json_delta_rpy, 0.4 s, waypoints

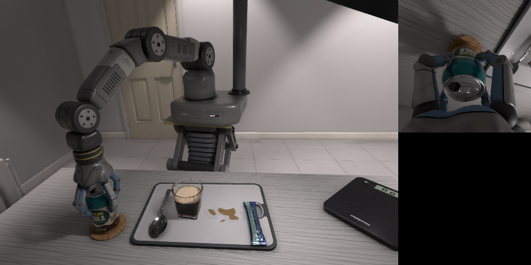R 524 -102 79, 1 0 -100, 23 97 0, 58, tips 0 -37 123, 35 0 123, 0 35 123, -36 0 123. Camera 854 290 440, -87 -32 -38, -32 95 -6

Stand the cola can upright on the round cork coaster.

{"arm": {"position": {"x": -0.6, "y": -0.2, "z": -4.3}, "grip": 0.35, "thumb": {"thumb_x": 0.0, "thumb_y": 22.8, "thumb_z": -7.1}, "index": {"index_x": -31.0, "index_y": 0.0, "index_z": -12.0}, "middle": {"middle_x": 0.0, "middle_y": -30.0, "middle_z": -12.0}, "ring": {"ring_x": 31.0, "ring_y": 0.0, "ring_z": -12.0}}}
